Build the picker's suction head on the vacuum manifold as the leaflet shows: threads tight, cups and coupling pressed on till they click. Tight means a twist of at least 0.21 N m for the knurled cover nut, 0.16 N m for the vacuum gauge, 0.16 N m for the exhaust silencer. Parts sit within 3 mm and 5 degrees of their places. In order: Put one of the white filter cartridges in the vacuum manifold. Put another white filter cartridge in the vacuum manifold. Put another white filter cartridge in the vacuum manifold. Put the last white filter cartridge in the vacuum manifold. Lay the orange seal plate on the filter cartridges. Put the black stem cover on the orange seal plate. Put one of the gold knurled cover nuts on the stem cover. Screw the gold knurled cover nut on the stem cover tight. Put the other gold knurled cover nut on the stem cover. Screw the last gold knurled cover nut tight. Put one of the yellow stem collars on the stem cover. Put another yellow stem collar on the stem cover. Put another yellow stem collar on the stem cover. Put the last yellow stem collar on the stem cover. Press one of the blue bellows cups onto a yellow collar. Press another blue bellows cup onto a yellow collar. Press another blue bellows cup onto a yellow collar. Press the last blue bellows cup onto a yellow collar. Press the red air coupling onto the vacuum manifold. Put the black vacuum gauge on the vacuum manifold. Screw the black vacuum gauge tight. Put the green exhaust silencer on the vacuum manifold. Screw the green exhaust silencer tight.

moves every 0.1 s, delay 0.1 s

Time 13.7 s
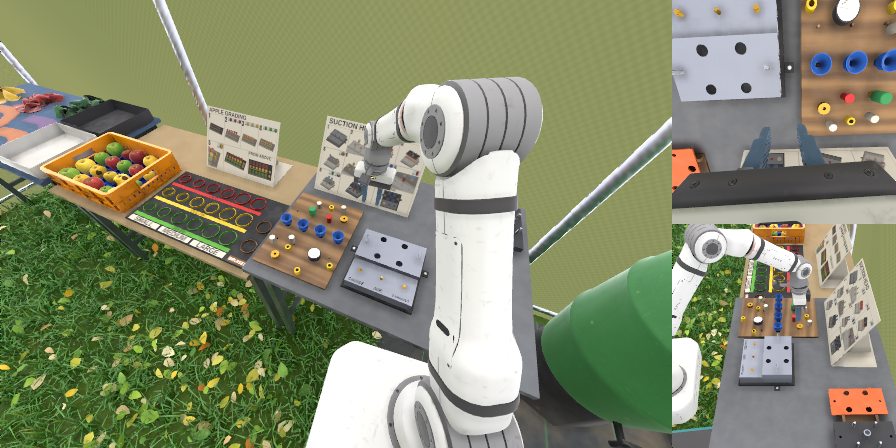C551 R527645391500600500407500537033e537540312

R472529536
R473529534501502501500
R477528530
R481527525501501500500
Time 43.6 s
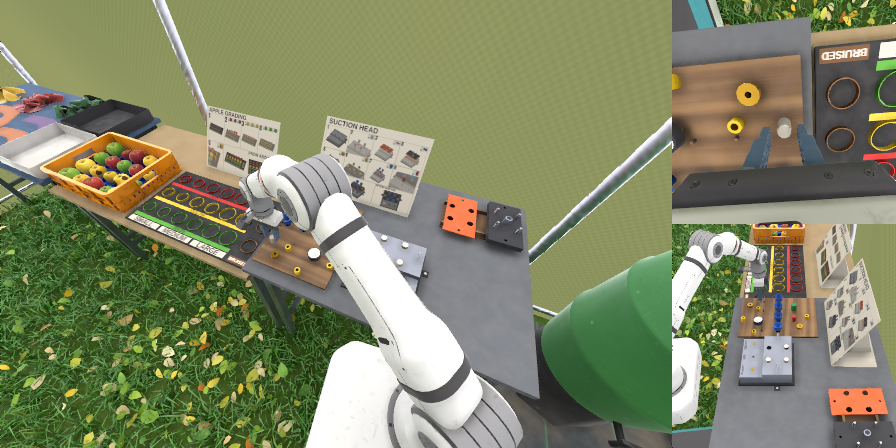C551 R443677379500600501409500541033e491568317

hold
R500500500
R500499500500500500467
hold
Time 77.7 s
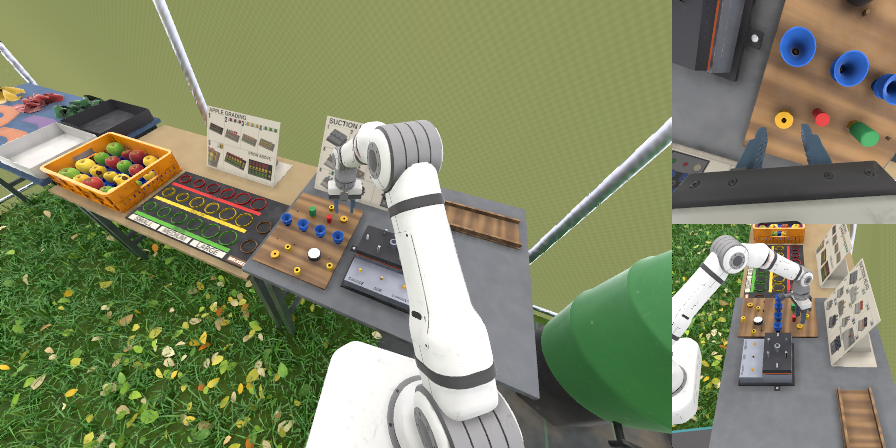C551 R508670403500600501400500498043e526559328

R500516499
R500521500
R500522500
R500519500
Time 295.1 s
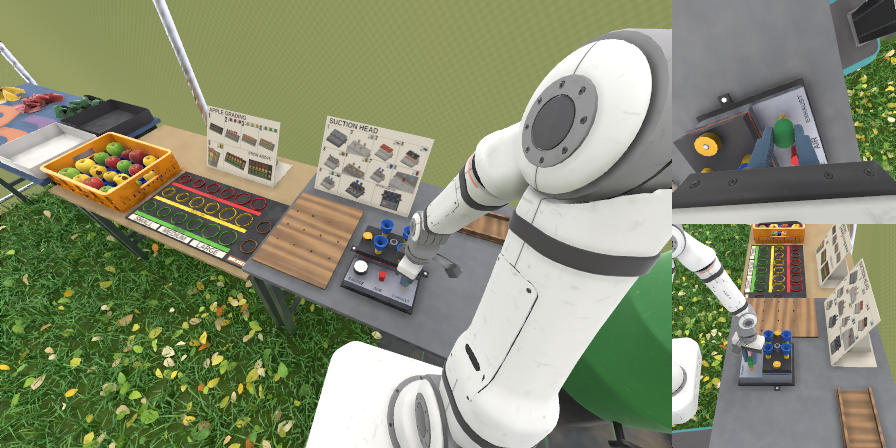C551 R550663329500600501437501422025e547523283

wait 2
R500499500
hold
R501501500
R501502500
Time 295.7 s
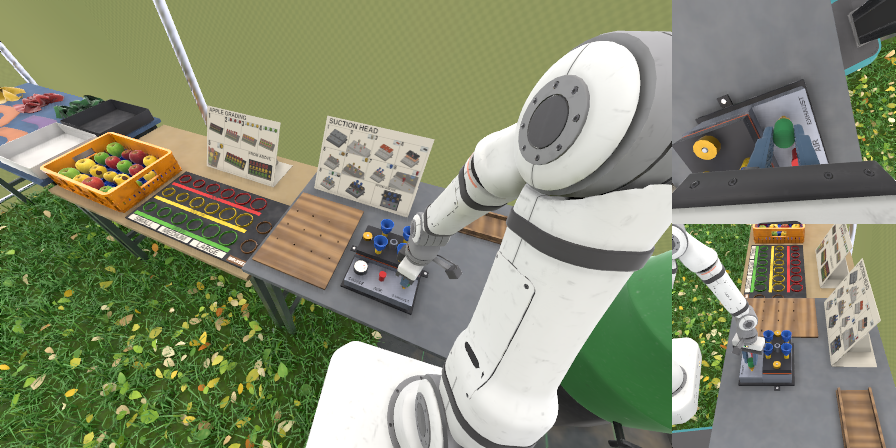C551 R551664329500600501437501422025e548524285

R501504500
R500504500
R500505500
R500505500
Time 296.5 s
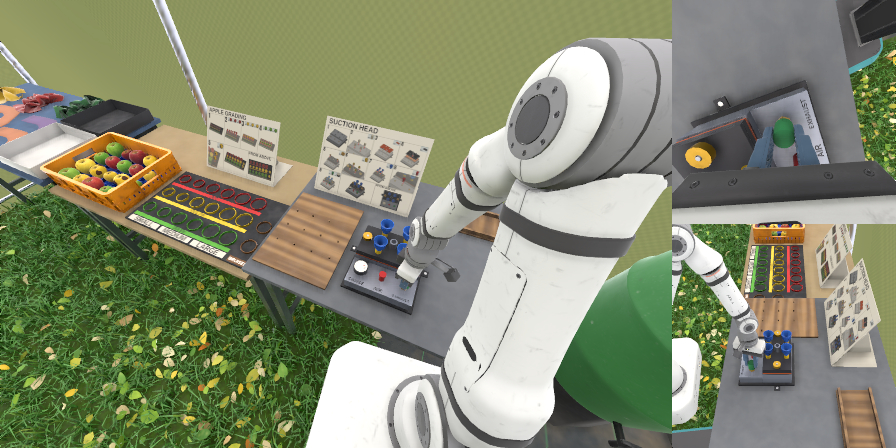C551 R551667330500600501437500422025e548525289

hold
R500502500
R500503500
hold
R500500500
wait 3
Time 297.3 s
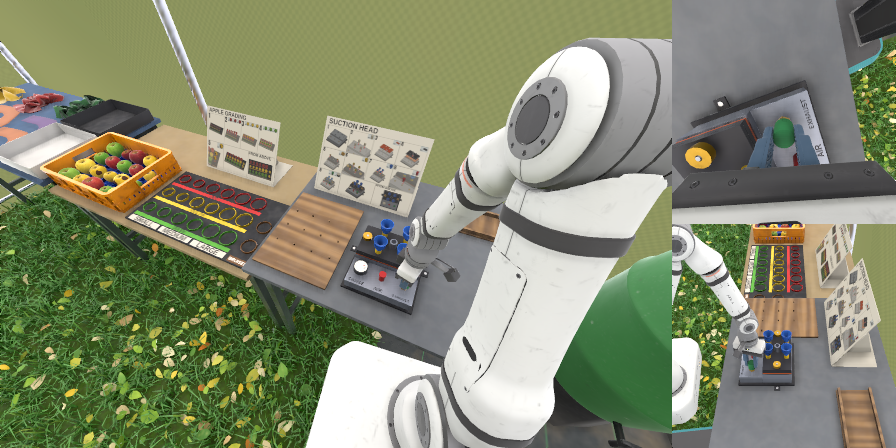C551 R551667330500600501437501422025e548525289

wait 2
R500500500500521500500
R500500500500543500500
R500500500500554500500
R500500500500555500500
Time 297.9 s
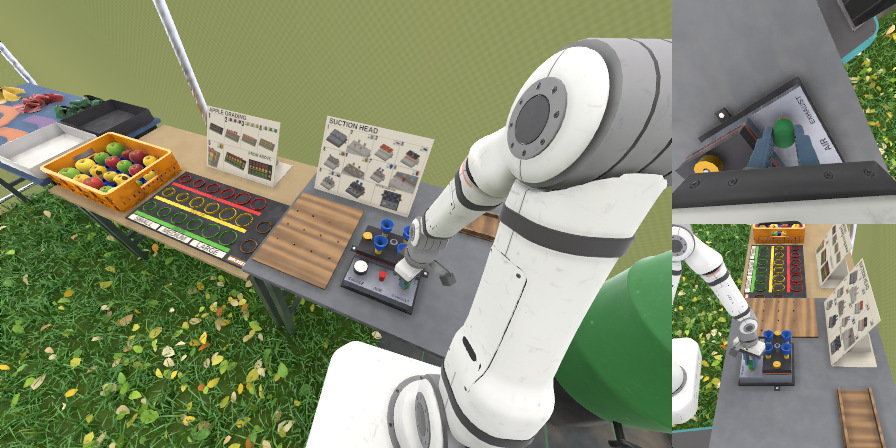C551 R551667330500600501417500444025e548525289

R500500500500555500500
R500500499500554500500
R500500499500554500500
R500500499500555500500
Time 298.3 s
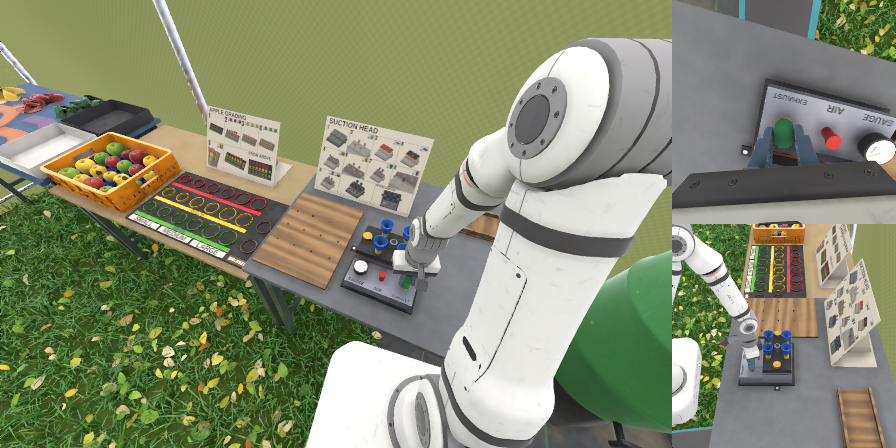C551 R551668330500600501402500518025e548525289

R500500500500555500500
R499500500500555500500
R499500500500554500500
R499500500500554500500
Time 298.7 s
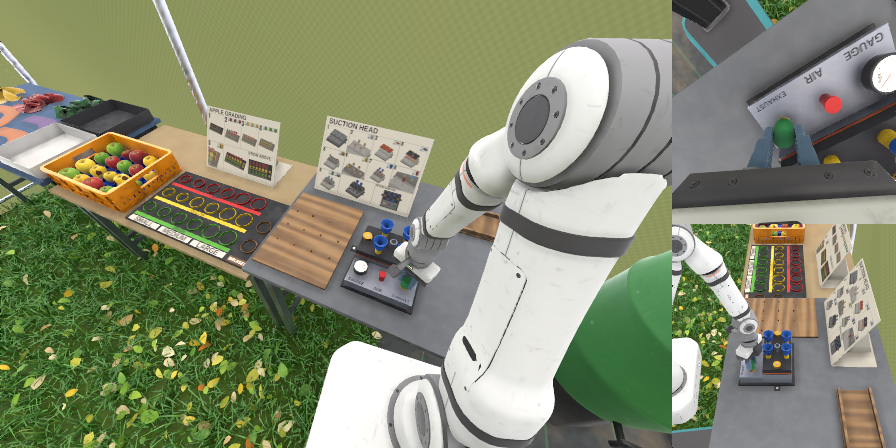C551 R551668330500600501443499582025e548525289

R499500500500555500500
R499500500500555500500
R499500500500555500500
R499500500500555500500
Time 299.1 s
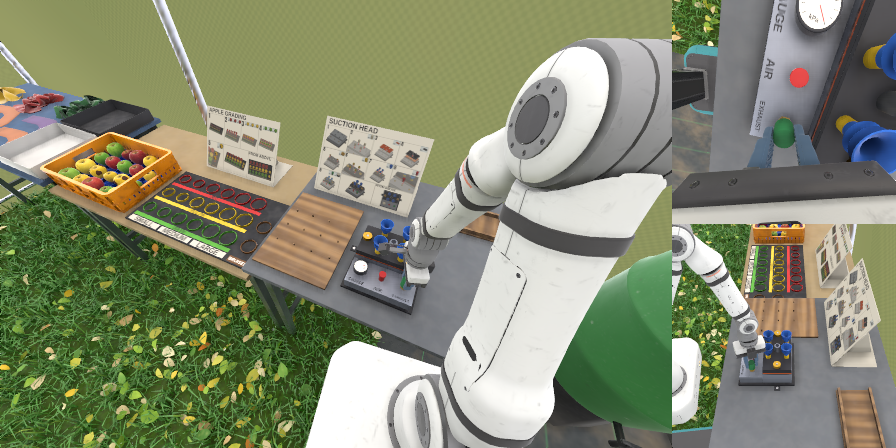C551 R551668329500600501518499598025e548525289

R499500500500555500500
R499500500500554500500
R499500501500554500500
R499500501500551500500
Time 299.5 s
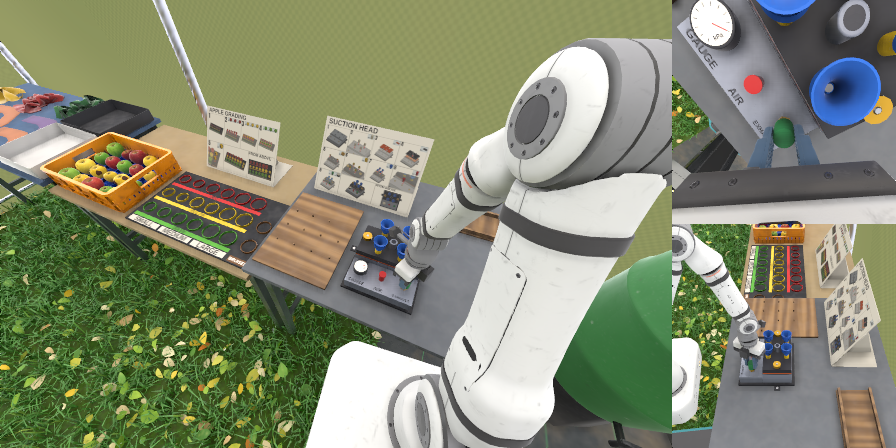C551 R551668329500600501582499557025e548525289

R499500501500533500500
R500500501500513500500
hold
hold
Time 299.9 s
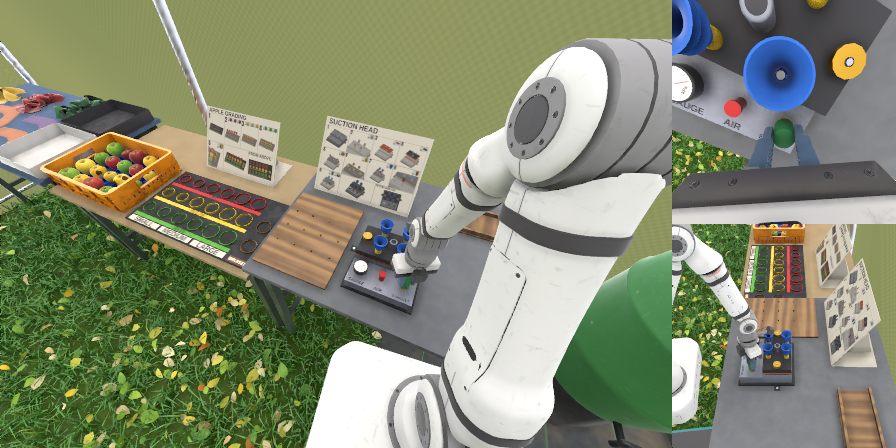C551 R551668329500600501599500512025e548525289

R500500501500500500514
R500500501500500500508
hold
hold
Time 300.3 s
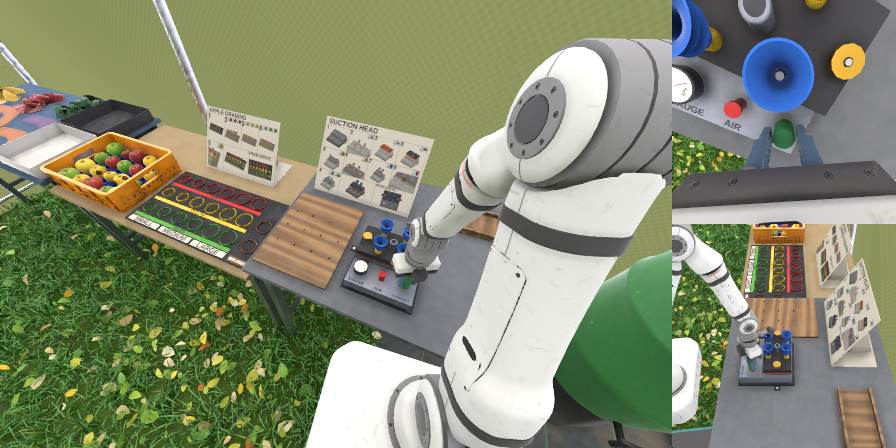C551 R551668330500600501599500512035e548525289

hold
hold
R500500500500496500500
R500500500500477500500
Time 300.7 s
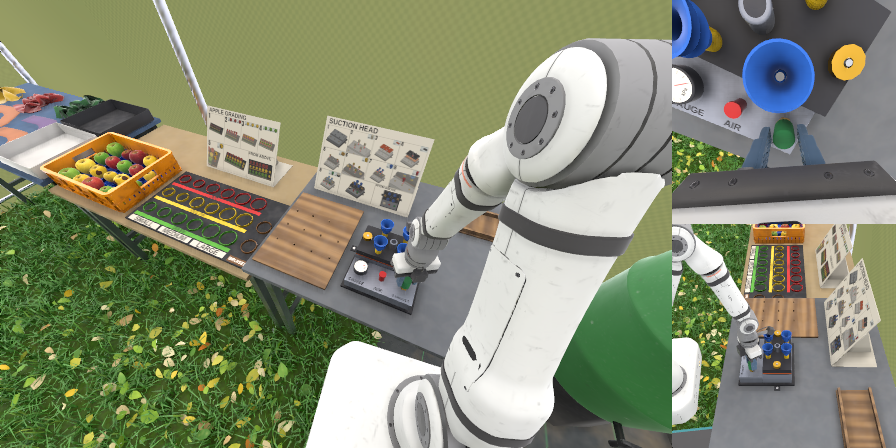C551 R551668330500600501599500512033e548525289

R500500500500457500500
R500500500500446500500
R500500499500444500500
R500500499500444500500
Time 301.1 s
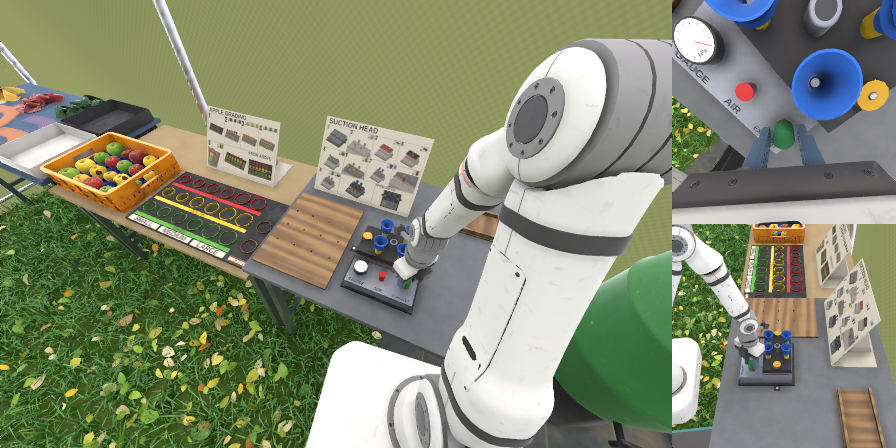C551 R551668330500600501581499559033e548525289

R500499500500444500500
R500499500500444500500
R500500500500444500500
R500500500500444500500
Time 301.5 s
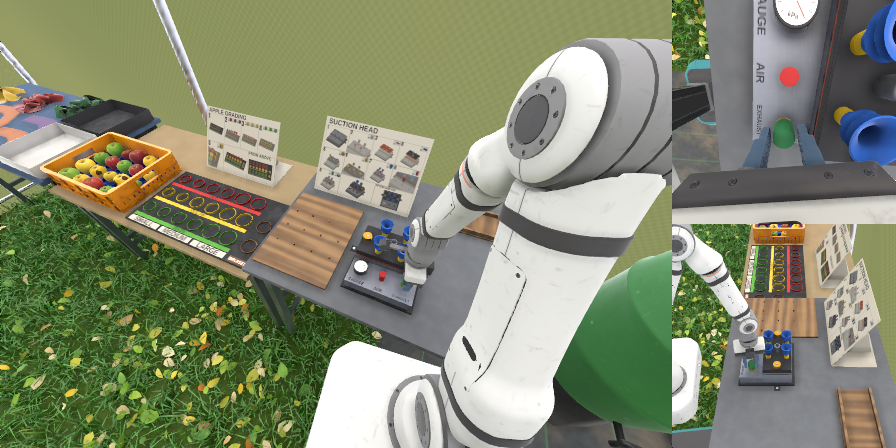C551 R551668329500600501514499599033e548525289

R500500500500444500500
R500500500500444500500
R500500500499444500500
R500500500499444500500
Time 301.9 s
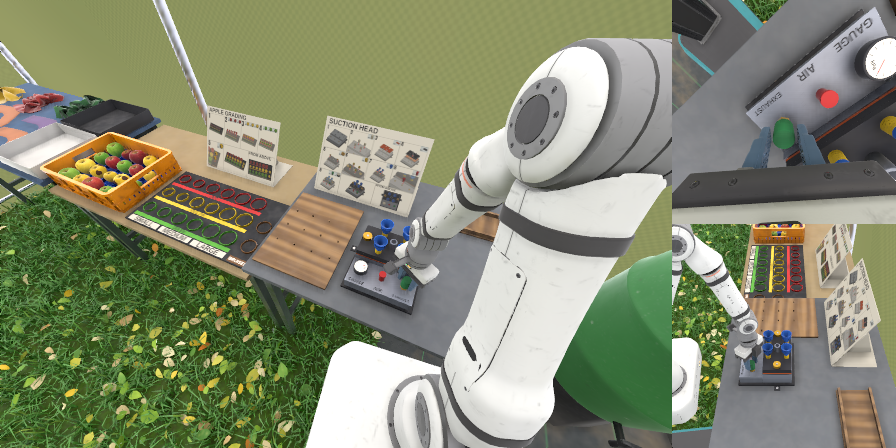C551 R551668329500600501439499579033e548525289

R500500500500443500500
R500500500500443500500
R500499500500444500500
R500500500500444500500
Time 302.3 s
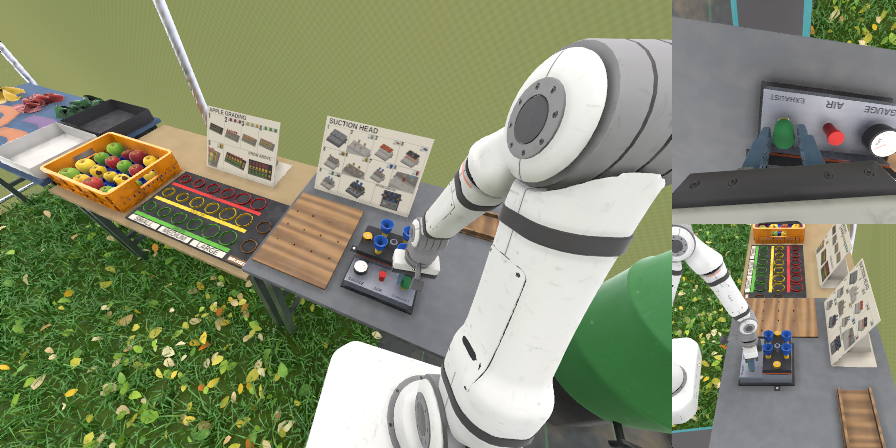C551 R551668330500600501400500510033e548525289

R500500500500444500500
R500500500500444500500
R500500500500444500500
R500500499500444500500
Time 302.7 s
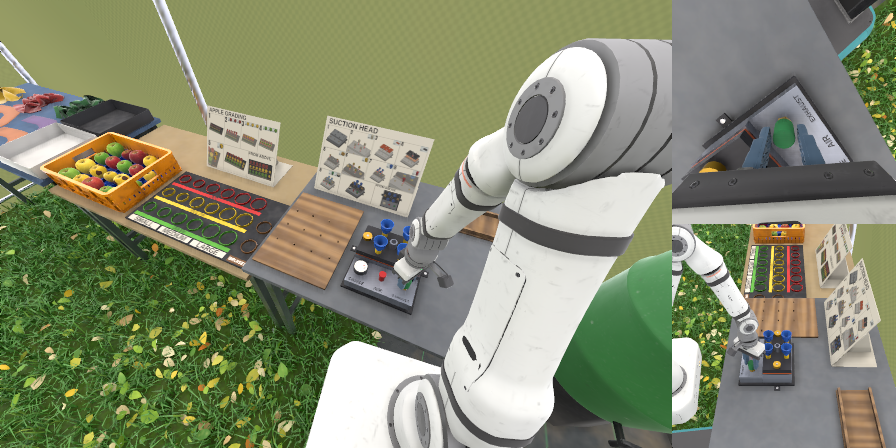C551 R551668330500600501424500435033e548525289

R500500499500444500500
R500499500500443500500
R500499500500443500500
R500500500500444500500
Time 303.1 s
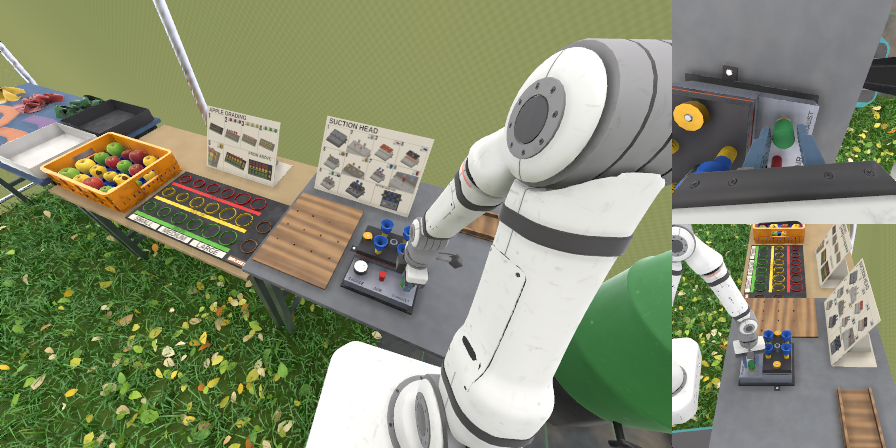C551 R551668329500600501494501400033e548525289

R500500500500448500500
R500500500500466500500
hold
R500500500
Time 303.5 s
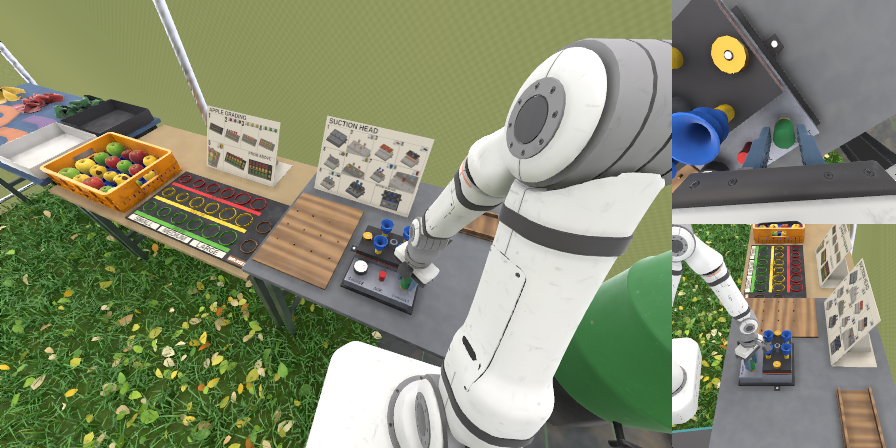C551 R551668329500600500559500419033e548525289

R500500500500500500467
hold
hold
hold
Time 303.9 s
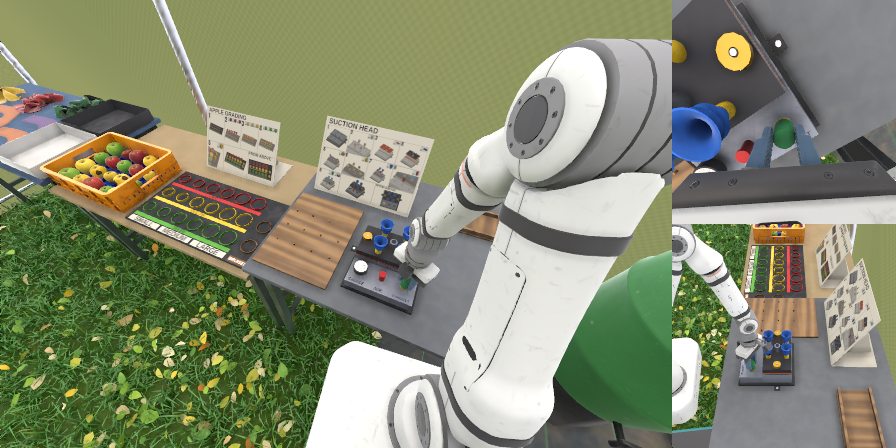C551 R551668329500600500560500420026e548525289

R500500500500504500500
R500500500500523500500
R500500500501543500500
R500500500500554500500
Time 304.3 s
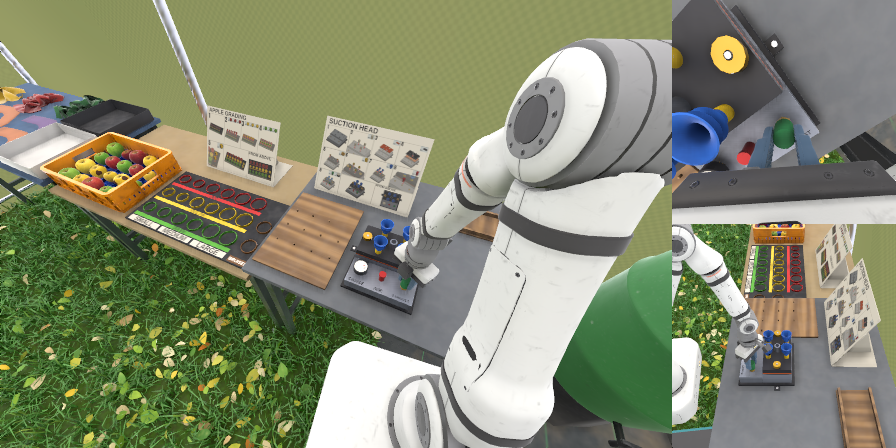C551 R551668329500600500550500413025e548525289

R500500500500556500500
R500500500500556500500
R500500500500556500500
R500500500500556500500
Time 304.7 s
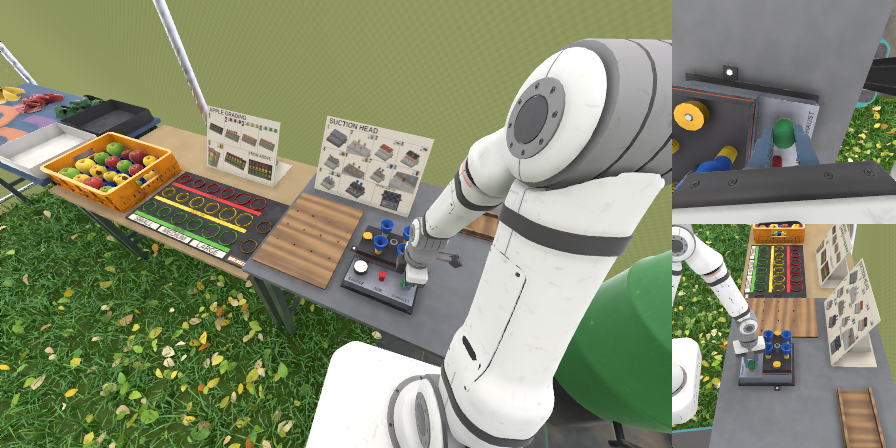C551 R551668329500600501474500403025e548525289

R500500500500556500500
R500500500500556500500
R500500500500556500500
R500500500500556500500
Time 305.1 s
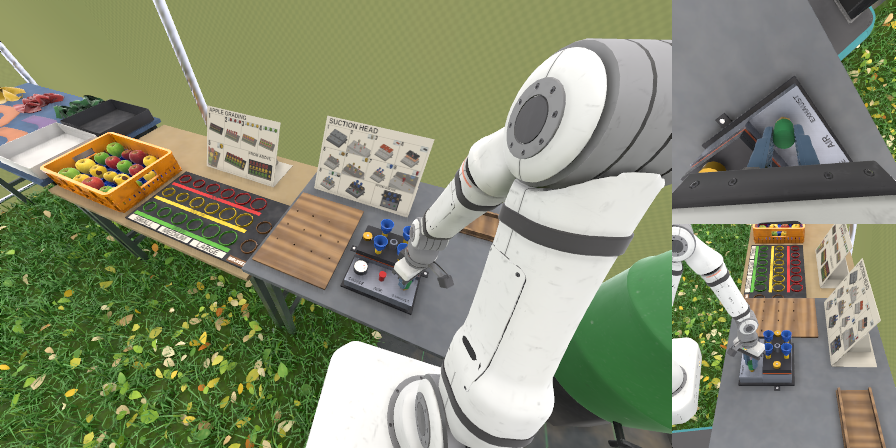C551 R551668329500600501413500451025e548525289

R500500500500556500500
R500500500500557500500
R500500500500557500500
R500500500500556500500
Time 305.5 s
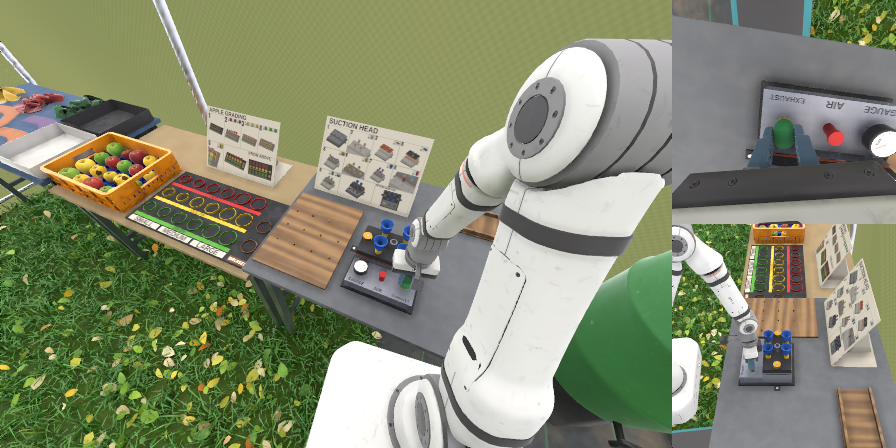C551 R551668330500600501404500530025e548525289

R500500500500556500500
R500500500500556500500
R500500500500556500500
R500500500500556500500
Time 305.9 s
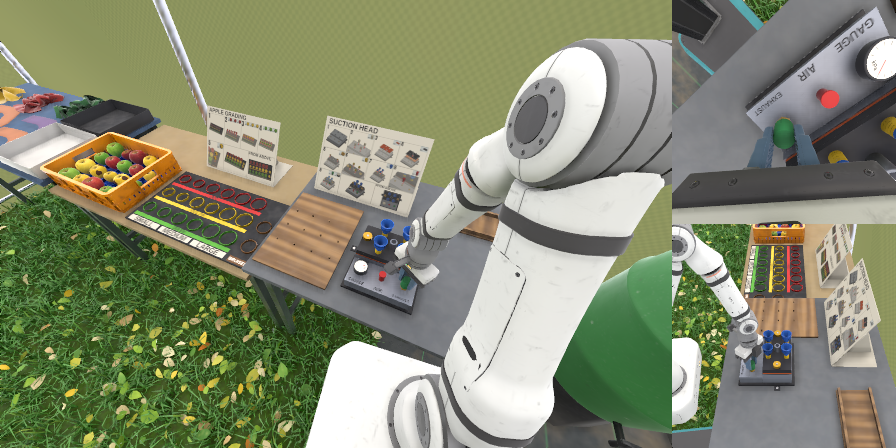C551 R551668330500600501455499589025e548526289

R500500500500557500500
R499500500500557500500
R499500500500556500500
R500500500500556501500
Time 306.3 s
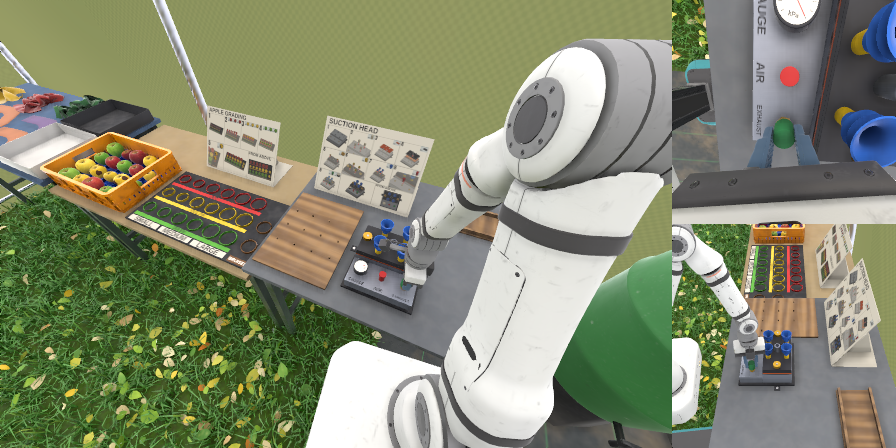C551 R551668329500600501534499594025e548526289

R500500500500556501500
R499500500500556500500
R500500500500553500500
R500500500500534500500
